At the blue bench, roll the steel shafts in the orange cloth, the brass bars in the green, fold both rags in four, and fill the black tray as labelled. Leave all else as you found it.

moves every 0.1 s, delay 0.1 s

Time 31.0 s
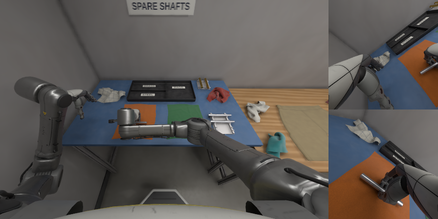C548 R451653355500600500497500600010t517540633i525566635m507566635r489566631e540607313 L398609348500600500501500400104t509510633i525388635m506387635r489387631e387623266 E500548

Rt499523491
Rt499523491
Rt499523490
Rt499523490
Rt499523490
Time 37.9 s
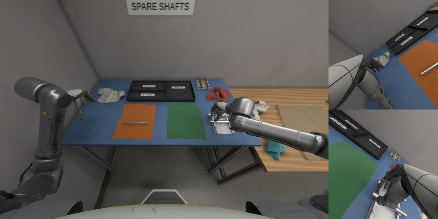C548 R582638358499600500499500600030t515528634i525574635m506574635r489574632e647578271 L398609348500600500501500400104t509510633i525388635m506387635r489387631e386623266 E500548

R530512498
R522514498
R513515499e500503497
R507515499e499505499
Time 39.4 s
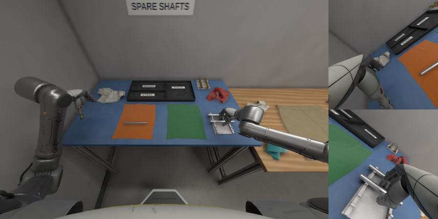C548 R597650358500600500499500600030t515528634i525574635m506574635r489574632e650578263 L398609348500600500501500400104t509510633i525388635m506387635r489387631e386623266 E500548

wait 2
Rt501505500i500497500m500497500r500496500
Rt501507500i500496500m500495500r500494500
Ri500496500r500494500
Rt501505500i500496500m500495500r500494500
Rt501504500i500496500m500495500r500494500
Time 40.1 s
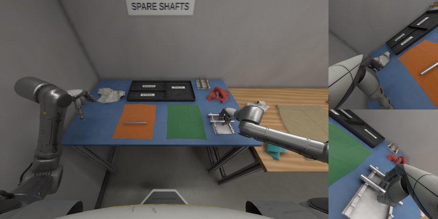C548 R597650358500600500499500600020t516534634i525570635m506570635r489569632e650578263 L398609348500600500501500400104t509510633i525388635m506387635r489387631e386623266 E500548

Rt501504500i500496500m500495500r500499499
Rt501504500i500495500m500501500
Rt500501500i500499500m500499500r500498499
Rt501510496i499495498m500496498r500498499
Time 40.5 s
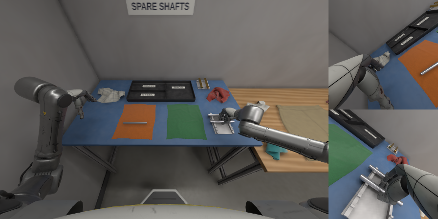C548 R597650358500600500499500600013t516538635i525566636m506567636r488567631e650578263 L398609348500600500501500400104t509510633i525388635m506387635r489387631e386623266 E500548

Rt502520492i498489496m500492497r500497499
Rt503527488i498484494m500490496r500495499
Rt502525489r500496499
Rt502525489
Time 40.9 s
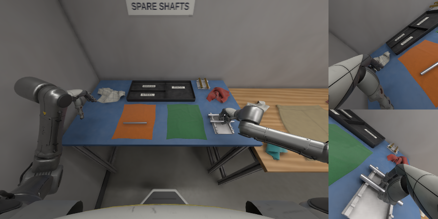C548 R597650358500600500499500600009t517540633i525565635m507566635r488566631e650578263 L398609348500600500501500400104t509510633i525388635m506387635r489387631e386623266 E500548

Rt502524489r500495498
Rt502524490
Rt502524490
Rt502525490r500496499
R499497499t502525489
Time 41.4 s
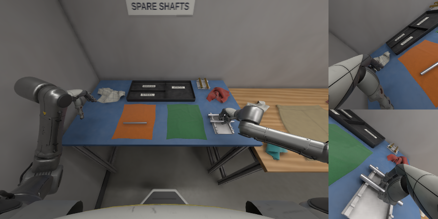C548 R597650358500600500499500600009t517540633i525565635m507565635r488566631e650578263 L398609348500600500501500400104t509510633i525388635m506387635r489387631e386623266 E500548

R499494499t502525489
R499490499t502525489
R500486498t502525490
R500484498t502525490
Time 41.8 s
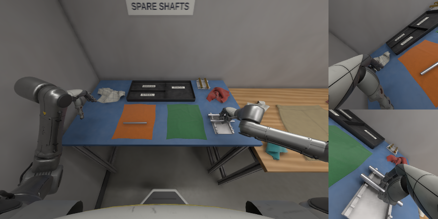C548 R597647358500600500499500600009t517540633i525565635m507565635r488566631e650576263 L398609348500600500501500400104t509510633i525388635m506387635r489387631e386623266 E500548

R500482499t502525490
R499484499t502525489
R499488499t502525489
R499493499t502525489
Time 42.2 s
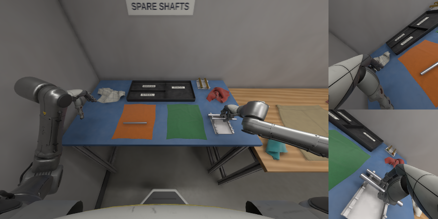C548 R597642358500600500499500600009t517540634i525565635m507565635r488566631e651572263 L398609348500600500501500400104t509510633i525388635m506387635r489387631e386623266 E500548

Rt502525490
Rt502525490
R500498499t502525490
Rt502525489
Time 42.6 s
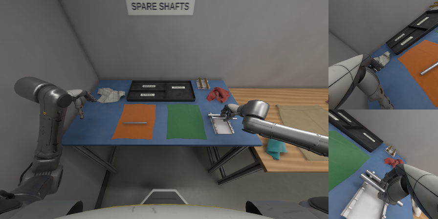C548 R597641358500600500499500600009t517540634i525565635m507565635r488566631e651572264 L398609348500600500501500400104t509510633i525388635m506387635r489387631e386623266 E500548

R497497499t502525489
R491496497t502525489m499491496
R482494495t502525490
R471492493t501524490
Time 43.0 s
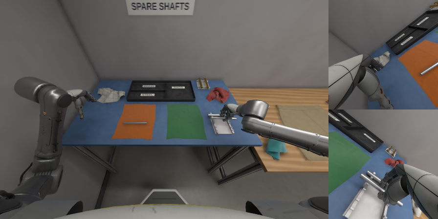C548 R594640357500600500499500600009t517540634i525565635m506565635r488566631e651573264 L398609348500600500501500400104t509510633i525388635m506387635r489387631e386623266 E500548

R461491492t501524490
R453491491t501525490
R449492492t501525490e482523528
R447494493t501525490e478526531
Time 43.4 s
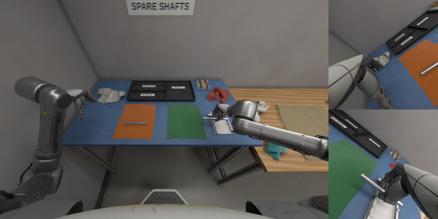C548 R576637354500600500499500600009t517540634i525565635m506565635r488565631e646581272 L398609348500600500501500400104t509510633i525388635m506387635r489387631e386623266 E500548

R447496494t501525489e474527533
R447499495t501525489e470529533
R447500496t501525489e466528534
R446500496t501524490e462527534
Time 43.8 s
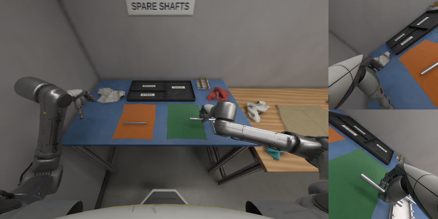C548 R557637352500600500499500600009t517540634i525565635m506565635r488565631e638590281 L398609348500600500501500400104t509510633i525388635m506387635r489387631e386623266 E500548

R446500496500499500500t501524490i497485494e459525533
R447500496t501524490r501497499e457522532
R447500496t501524490e455520530
R447500496t501524490e453517528
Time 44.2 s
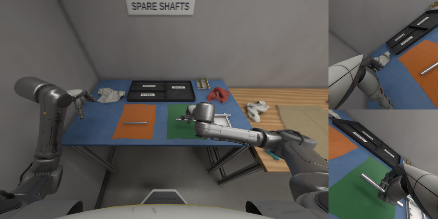C548 R536638351500600500499500600009t517540634i524565635m506565635r489565631e621600294 L398609348500600500501500400104t509510633i525388635m506387635r489387631e386623266 E500548

R447500496t501524490e452515526
R448500496500499500500t501524490e451513524
R448500496t500524490e450511522
R447500496t500524490e449508519
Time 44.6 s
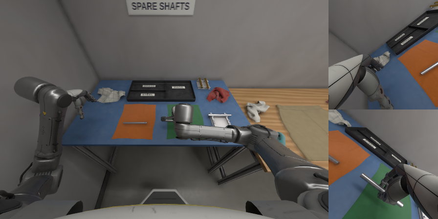C548 R514638349500600500498500600009t517540634i524565635m506565635r489565631e602607305 L398609348500600500501500400104t509510633i525388635m506387635r489387631e386623266 E500548

R447500496t500524490e449506516
R448500495t500524490e449504514
R448499495t500524490e450502512
R448500496t500524490e450500509
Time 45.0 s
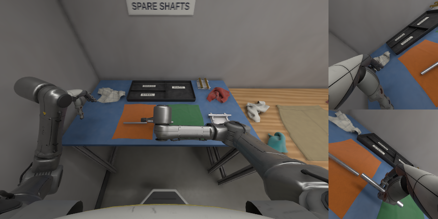C548 R492639348501600500498500600009t517540634i524565635m506565635r489565631e581610311 L398609348500600500501500400104t509510633i525388635m506387635r489387631e387623266 E500548

R449500497t500524490e451496509
R449501496t500524490e455486513
R451502496t500524490e457484512
R455504497500499501500t500524490e459489505
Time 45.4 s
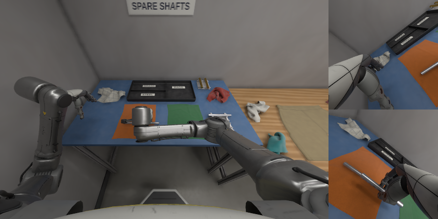C548 R468640346501600500498500600009t517540634i524565635m506565635r489565631e556606316 L398609348500600500501500400104t509510633i525388635m506387635r489387631e387623266 E500548

R462508498t500524490e464497498
R468510498t499524490e470499496
R476512498t499524490e477500495
R484512499t499524490e484501495
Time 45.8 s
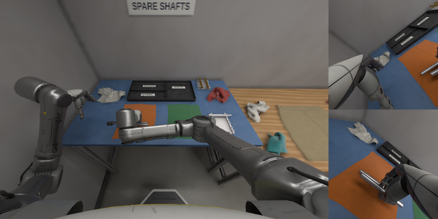C548 R454645345501600499497501600009t517540634i524565635m506565635r489565631e543605315 L398609348500600500501500400104t509510633i525388635m506387635r489387631e387623266 E500548

R492512500501500501500t499524490e491502496
R498512500t499524490r500498500e497504497
R500510499t499524490e499504498
R501508498t499524490
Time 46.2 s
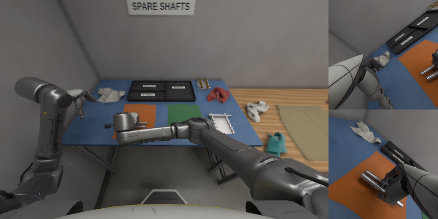C548 R451650346500600500497500600009t517540634i524565635m506565635r489565631e541607313 L398609348500600500501500400104t509510633i525388635m506387635r489387631e387623266 E500548

R501506499t499524490r500497499
R502504499t499524490
Rt499524490
R501499499t499524490
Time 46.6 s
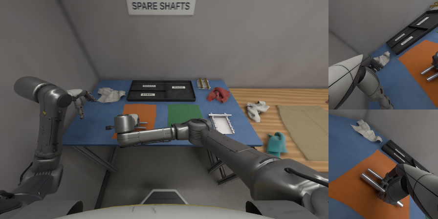C548 R451653345500600500497500600009t517540634i524565635m506565635r489565631e541607313 L398609348500600500501500400104t509510633i525388635m506387635r489387631e387623266 E500548

Rt499524490
Rt498524490
Rt498524490
Rt498524490
Rt498524490
R502498498t498524490i499485494
Rt498524490
Rt498524490
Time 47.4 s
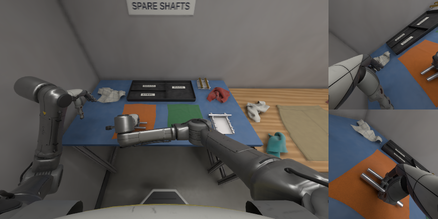C548 R451653345500600500497500600009t517540634i525565635m506565635r489565631e541608313 L398609348500600500501500400104t509510633i525388635m506387635r489387631e387623266 E500548

R502499499t498524490
Rt498524490
Rt498519493i499489496m500494497r500498500
Rt499506498i500496499m500498499r500499500
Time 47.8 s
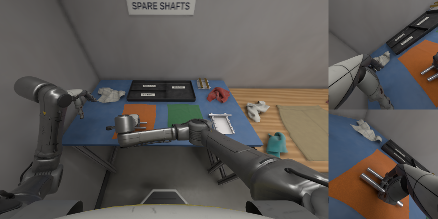C548 R451653345500600500497500600009t517539634i525565635m506565635r489565631e541608313 L398609348500600500501500400104t509510633i525388635m506387635r489387631e387623266 E500548

Rt500499500i500501500m500501500r500500499
Rr500501500
Ri500501500m500501500r500501500
Rt500500499i500501500m500501500r500502500
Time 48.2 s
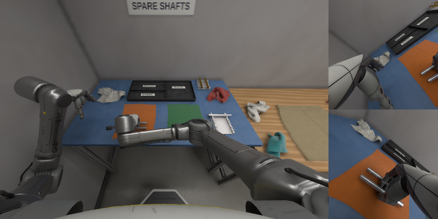C548 R451653345500600500497500600014t516537634i525567635m506566635r489566632e541608313 L398609348500600500501500400104t509510633i525388635m506387635r489387631e387623266 E500548

R501499499t500498500i500503500m500503500r500503500
Rt500497500i499503500r500503500
hold
Rt500499500i500499500m500502500r500501500
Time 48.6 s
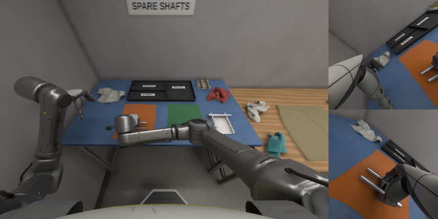C548 R451653346500600500497500600018t516535634i525570635m506569635r489569632e541608313 L398609348500600500501500400104t509510633i525388635m506387635r489387631e387623266 E500548

hold
hold
hold
R501497499
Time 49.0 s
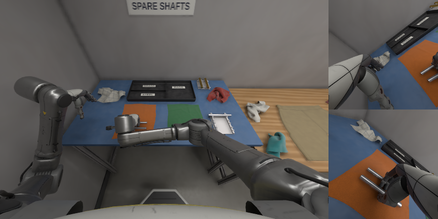C548 R451653346500600500497500600018t516534634i525568635m506570635r489570632e541608313 L398609348500600500501500400104t509510633i525388635m506387635r489387631e387623266 E500548

R501494499
R501489499t500499500r500501500
R501486499t500498500m500499500
R501484499i500501500
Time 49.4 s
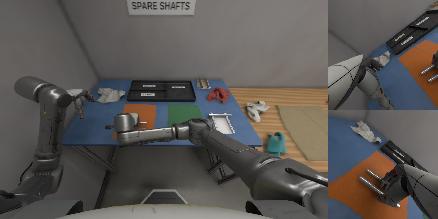C548 R451649346500600500497500600019t516533634i525568635m506570635r489570632e541607314 L398609348500600500501500400104t509510633i525388635m506387635r489387631e387623266 E500548

R501484499t500498500
R501487499
R501491499
Rm500501500
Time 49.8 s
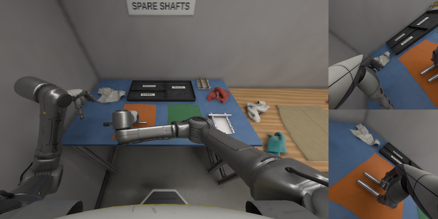C548 R451644346500600500497500600021t515532634i525569635m506569635r489571632e541605314 L398609348500600500501500400104t509510633i525388635m506387635r489387631e387623266 E500548

hold
hold
hold
R506498500t500498500i500503500m500502500r500502500
